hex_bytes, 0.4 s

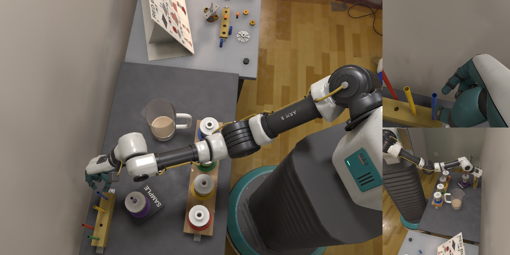R -293 1106 216, -11 87 -49, -97 0 23, 9, tips 15 30 125, 15 64 125, 6 43 74, -10 40 66, -21 39 59. Base. Camera 1275, 0 93 36, 100 0 0

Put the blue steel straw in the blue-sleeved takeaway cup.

83E8058A9800800800FFF8028478018107D6801800800800800800800800800800800800800
